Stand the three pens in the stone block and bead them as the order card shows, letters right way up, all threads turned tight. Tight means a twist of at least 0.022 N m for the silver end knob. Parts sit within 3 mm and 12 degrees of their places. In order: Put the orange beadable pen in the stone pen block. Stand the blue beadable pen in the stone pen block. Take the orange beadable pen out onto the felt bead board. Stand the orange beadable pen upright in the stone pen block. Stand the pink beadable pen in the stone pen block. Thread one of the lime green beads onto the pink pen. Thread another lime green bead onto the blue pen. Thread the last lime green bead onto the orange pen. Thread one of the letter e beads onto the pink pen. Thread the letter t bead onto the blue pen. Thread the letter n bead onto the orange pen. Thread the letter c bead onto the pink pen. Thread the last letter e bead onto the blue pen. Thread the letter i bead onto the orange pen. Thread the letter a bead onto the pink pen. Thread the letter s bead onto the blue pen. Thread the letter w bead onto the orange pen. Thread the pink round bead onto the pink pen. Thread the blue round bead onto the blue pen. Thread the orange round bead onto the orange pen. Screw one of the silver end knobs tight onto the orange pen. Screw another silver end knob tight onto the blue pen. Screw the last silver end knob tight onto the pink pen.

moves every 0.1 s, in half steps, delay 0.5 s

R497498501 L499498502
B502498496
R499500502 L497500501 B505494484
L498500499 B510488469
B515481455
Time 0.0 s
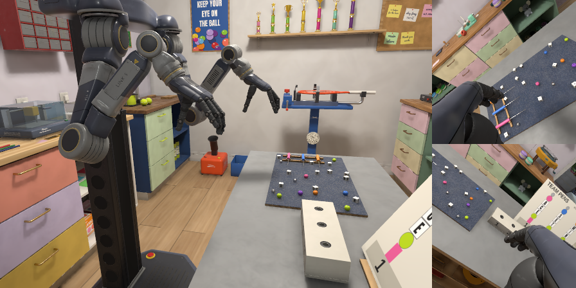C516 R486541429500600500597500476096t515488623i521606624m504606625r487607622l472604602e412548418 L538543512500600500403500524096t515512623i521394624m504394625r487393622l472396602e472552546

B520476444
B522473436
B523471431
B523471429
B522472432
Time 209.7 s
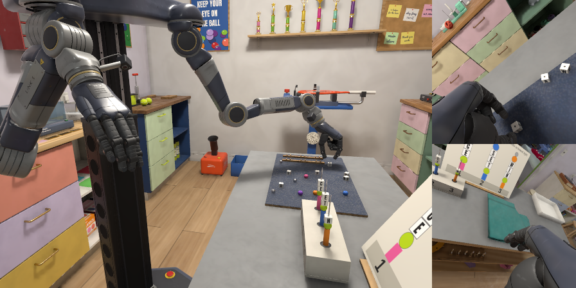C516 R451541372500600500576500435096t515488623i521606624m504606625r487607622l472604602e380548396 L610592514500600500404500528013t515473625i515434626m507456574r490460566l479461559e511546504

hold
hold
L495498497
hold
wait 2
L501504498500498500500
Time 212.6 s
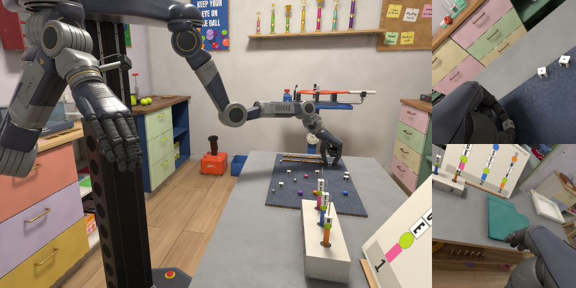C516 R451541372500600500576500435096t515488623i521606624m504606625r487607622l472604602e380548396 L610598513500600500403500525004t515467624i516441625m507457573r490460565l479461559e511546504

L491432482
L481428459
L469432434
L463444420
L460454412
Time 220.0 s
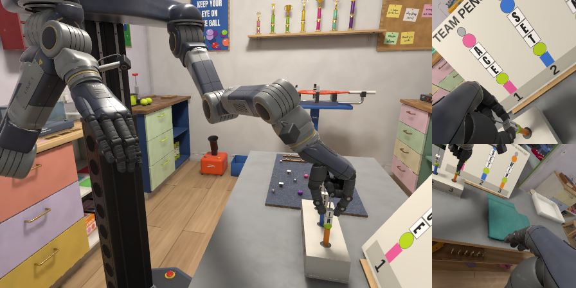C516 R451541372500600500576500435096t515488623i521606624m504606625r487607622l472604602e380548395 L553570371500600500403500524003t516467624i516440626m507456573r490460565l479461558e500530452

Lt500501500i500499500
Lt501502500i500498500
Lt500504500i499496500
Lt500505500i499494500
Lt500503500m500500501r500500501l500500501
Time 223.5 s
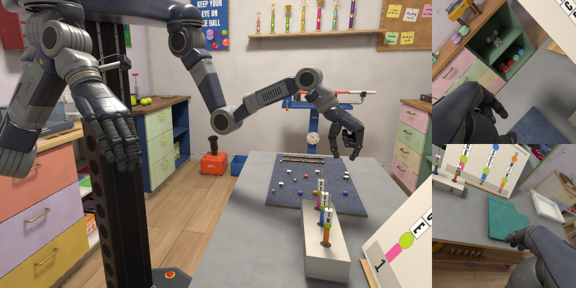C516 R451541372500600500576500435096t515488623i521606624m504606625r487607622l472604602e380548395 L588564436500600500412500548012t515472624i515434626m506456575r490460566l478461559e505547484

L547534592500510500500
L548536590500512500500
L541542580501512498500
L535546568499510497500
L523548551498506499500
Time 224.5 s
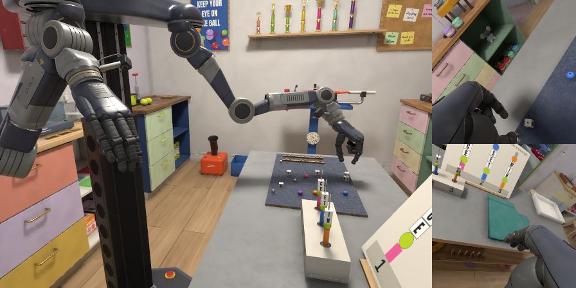C516 R451541372500600500576500435096t515488623i521606624m504606625r487607622l472604602e380548395 L613585483500600499424500565012t515472624i515434626m506456575r490460566l478461559e518541499

L499500502
hold
hold
hold
hold
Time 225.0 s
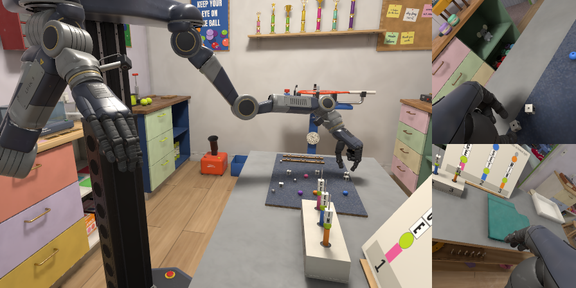C516 R451541372500600500576500435096t515488623i521606624m504606625r487607622l472604602e380548395 L615593487500600500426500567012t515472624i515434626m506456575r490460566l478461559e522538502

L496498500
L495498497
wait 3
L498504499500506500500
L499512497500512500500
L501518498
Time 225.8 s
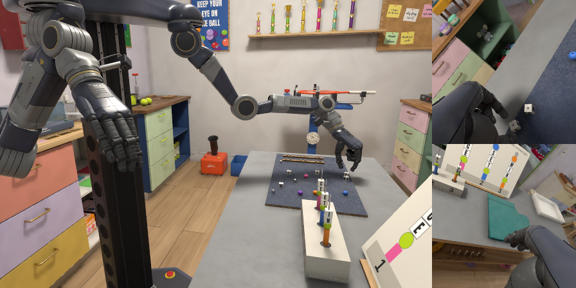C516 R451541372500600500576500435096t515488623i521606624m504606625r487607622l472604602e380548395 L615593487500600500426500567012t515472624i515434626m506456575r490460566l478461559e521539502

L500518500
L498514499500502500500
L498510499
hold
hold
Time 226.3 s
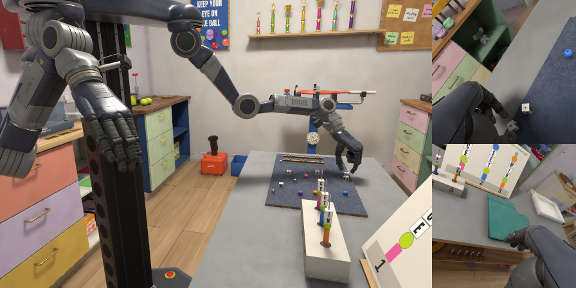C516 R451541372500600500576500435096t515488623i521606624m504606625r487607622l472604602e380548395 L615595486500600500430500571012t515472624i515434626m506456575r490460566l478461559e522538502

Lt500496500i501506500
Lt500495500i501507500
Lt500495500i501507500
Lt499496500
Lt499496500i500502499
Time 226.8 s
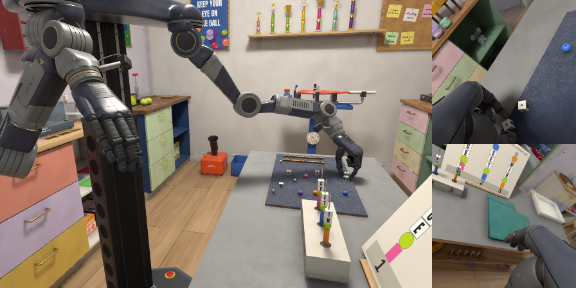C516 R451541372500600500576500435096t515488623i521606624m504606625r487607622l472604602e380548395 L615598486500600500430500572012t515472624i515434626m506456575r490460566l478461559e524536502

Lt500498500
Li500506499m500500499
Lt501500499m500500498r500500499l500500499
Li501505499
Lt500499499
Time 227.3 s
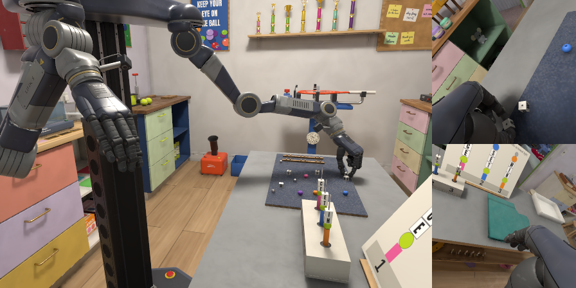C516 R451541372500600500576500435096t515488623i521606624m504606625r487607622l472604602e380548395 L615598486500600500430500572004t515467625i516439627m506456575r490460566l478461559e524536502

hold
L497496501r500499499
L497482501500498500500
L498466499500494500500
L494444495501492498500
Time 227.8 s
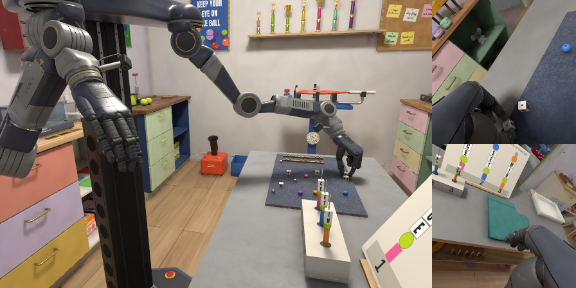C516 R451541372500600500576500435096t515488623i521606624m504606625r487607622l472604602e380548395 L615598486500600500430500572004t515468624i516442626m506456573r490460565l478461559e524537502

L485428485500490500500
L472420463500486500500
L457422444500484500500
L448430432500484500500
L444438426500486500500
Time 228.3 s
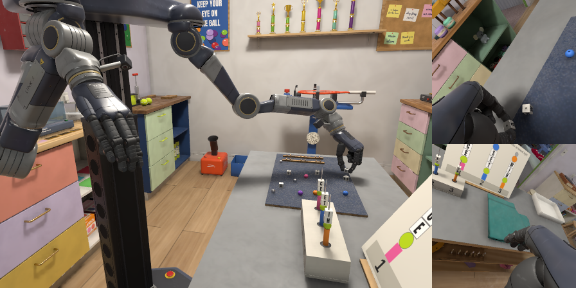C516 R451541372500600500576500435096t515488623i521606624m504606625r487607622l472604602e380548395 L615593486500600500428500570004t515468624i516442626m506456573r490459564l478461558e523537502

L442444422499486502500
L442450420499484502500
L441452419499484502500
L439454418499484502500
L439454418500486500500
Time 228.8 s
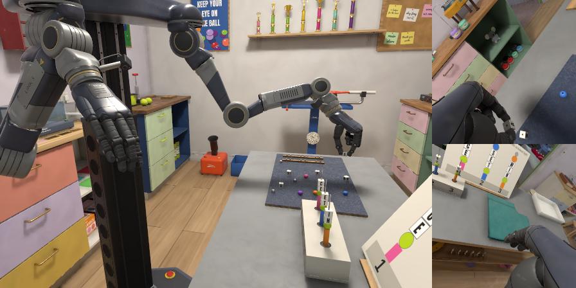C516 R451541372500600500576500435096t515488623i521606624m504606625r487607622l472604602e380548395 L605573473501600500419500559004t515468624i516442626m506456573r490459564l478461558e514544497

L438456420500486500500
L439460418499484502500
L440464417499484502500
L438470416502484501500e502488467
L435476417500484500500
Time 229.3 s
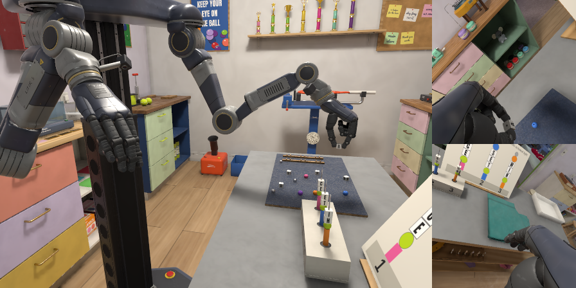C516 R451541372500600500576500435096t515488623i521606624m504606625r487607622l472604602e380548395 L589560450500600500411500546004t515468624i516442626m506456573r490459564l478461558e506548489

L440488421500486500500
L447498429499488502500
L457510444499492502500
L469520459500494500500
L482522479
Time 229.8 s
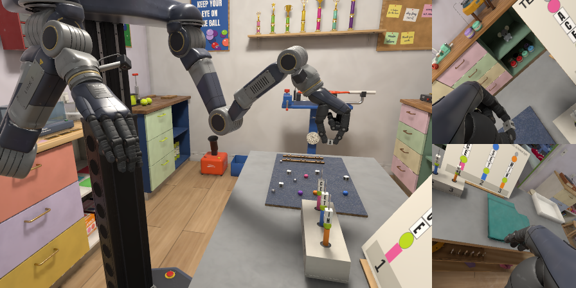C516 R451541372500600500576500435096t515488623i521606624m504606625r487607622l472604602e380548395 L573550427500600500405500532004t515468624i516442626m506456573r490459564l478461558e504546481

L490518493
L496512498
hold
L499502502
hold
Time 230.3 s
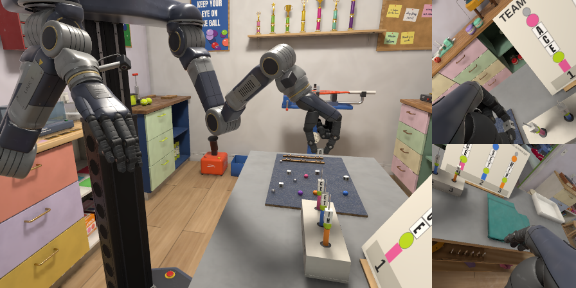C516 R451541372500600500576500435096t515488623i521606624m504606625r487607622l472604602e380548395 L561552411500600500403500524004t515468624i516442626m506456573r490459564l478461558e502544473

hold
hold
hold
hold
L502498505
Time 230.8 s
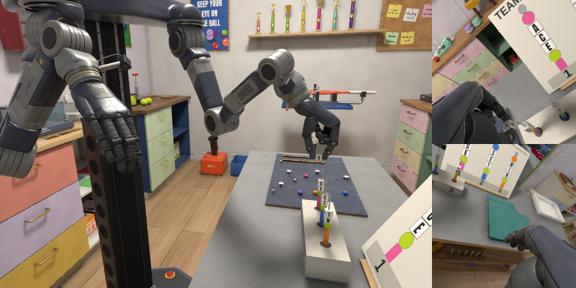C516 R451541372500600500576500435096t515488623i521606624m504606625r487607622l472604602e380548396 L560555410500600500403500524004t515468624i516442626m506456573r490459564l478461558e501545473

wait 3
L501504498
L503506495
L504508493
L504510493
L505510496
L505510496
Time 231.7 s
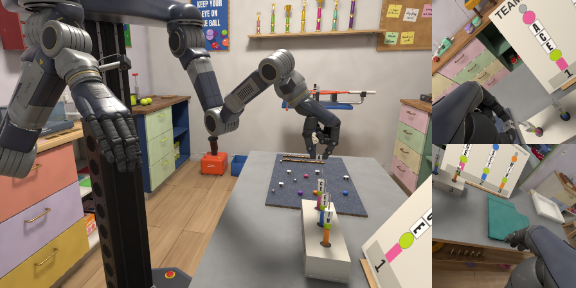C516 R451541372500600500576500435096t515488623i521606624m504606625r487607622l472604602e380548395 L561555410500600500403500524004t515468624i516442626m506456573r490459564l478461558e501545473

L501510498
L500510500
L499508502
L499504502
L498502504
